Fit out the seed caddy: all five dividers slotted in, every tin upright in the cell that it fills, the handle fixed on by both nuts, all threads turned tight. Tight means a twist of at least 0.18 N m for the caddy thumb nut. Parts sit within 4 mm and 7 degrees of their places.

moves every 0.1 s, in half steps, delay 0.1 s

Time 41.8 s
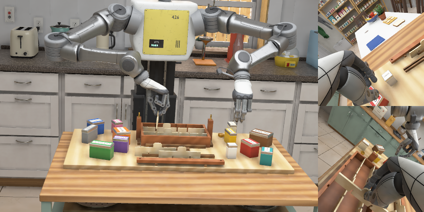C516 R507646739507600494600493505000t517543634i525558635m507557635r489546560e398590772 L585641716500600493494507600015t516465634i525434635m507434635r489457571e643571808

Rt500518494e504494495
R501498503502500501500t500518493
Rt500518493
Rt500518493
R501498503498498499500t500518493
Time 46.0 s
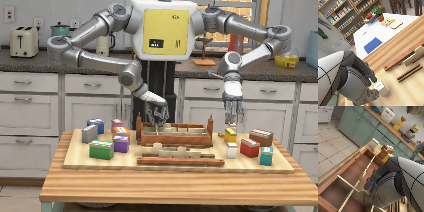C516 R506659739507600499599493515005t517539635i526561636m507560636r489546560e401594771 L574642710500600493494507600015t516465634i525434635m507434635r489457571e636574800

R490420498t500497500i499503500m500504500r500499506 L435516468
R474424490502498501500t499495500i499505500m500505500r500499506 L437520469
R452440480501494503500t499491500i499509500m500509500r500499506e479450502 L437520469
R430462470501492503500t498489500i500510500m500511500e476460509 L435520468
R414482462501490503500t498489500i500511500m500511500e474470514 L435520468
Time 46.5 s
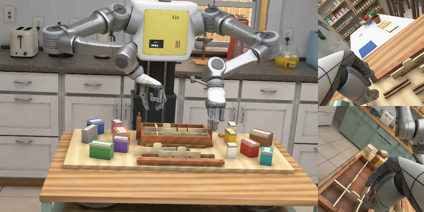C516 R499640736506600499598494518026t515530635i525572636m507571635r489544570e396583771 L556647700501600494494506600015t516465634i525434635m507434635r489457571e621579789

R407492459500488504500t498489500i500511500m500511500e478482514 L435520468
R403496457500488504500t498489499i500511500m500511500e484486510 L438522467
R405500458502488505500t498489499i500511500m500511500 L442520469
R405504458502490505500t499491500i500509500m500510500 L445520472
R410508461500490504500t499494500i500506500m500506500 L450518475
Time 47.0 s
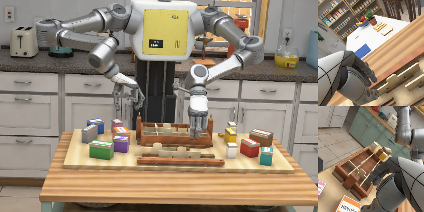C516 R476638726504600500596496527056t513515634i526587636m507587636r489543571e389577776 L541653691501600494494506600015t516465634i525434635m507434635r489457571e603584781

R416508463499490506500 L457514478e438510482
R430506470499492506500 L467508485
R455504479500494504500 L481504493
R476502491 L490502498
hold
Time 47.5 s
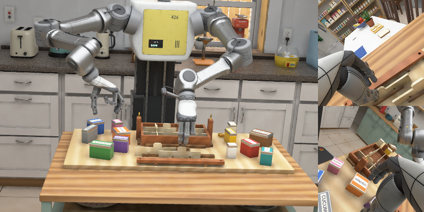C516 R455641716501600501594499534068t512509634i526593636m507593636r489543571e387577777 L530657686501600493494507600015t516465634i525434635m507434635r489457571e591587777

R499498502
hold
hold
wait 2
R505498503 L505498504
R507498503 L506498505
